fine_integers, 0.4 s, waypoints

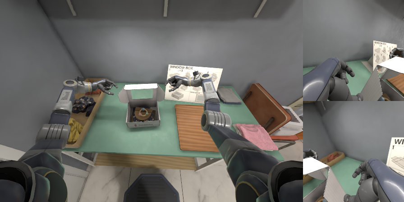R 668 -118 221, -28 78 -56, 90 42 13, 29, tips 15 17 125, 15 77 125, 6 43 74, -10 40 66, -21 39 59. L 637 258 220, -15 -82 -56, -95 27 -14, 29, tips 15 -17 124, 15 -77 125, 6 -43 74, -10 -40 66, -21 -40 59. Base. Head 0 49. Camera 114 1 705, 66 0 -75, 0 -100 0
66780,-11812,22051,-11486,-19574,-7738,2856,1489,1676,12475,1483,7724,12512,648,4340,7372,-957,4044,6569,-2101,3942,5921,63742,25823,22046,13225,-18840,8592,2871,1487,-1657,12391,1506,-7709,12519,632,-4347,7410,-1000,-4026,6598,-2106,-3953,5897,0,0,0,8,8489

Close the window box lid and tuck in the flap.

65777,-7812,22051,-11486,-19468,-7726,2740,1498,1604,12509,1462,7653,12490,649,4341,7382,-955,4034,6495,-2080,3944,5934,63745,21823,22046,13251,-18729,8559,2792,1546,-1491,12341,1508,-7727,12521,632,-4368,7368,-1006,-4024,6598,-2085,-3979,5863,79,2,6,5,8492
